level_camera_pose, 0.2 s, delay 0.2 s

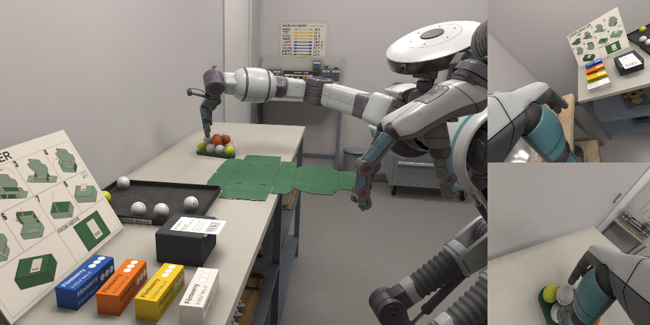R -160 389 1844, -1 100 -1, -16 1 99, 31, tips 21 23 153, 21 93 155, 9 55 90. L 243 216 601, 0 100 0, 98 0 17, 119, tips 21 14 152, 30 -130 154, 6 -130 154. Base. Camera 494, 0 28 96, 100 -1 0
R460597711499600499484501599031t500500500i500500500m500500500 L561554400500600500598500517119t500500500i500500500m500500500 B500500500

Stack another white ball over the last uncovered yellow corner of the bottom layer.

R455592686500600499474500597030i499500500m500500503 L561554400500600500598500518119
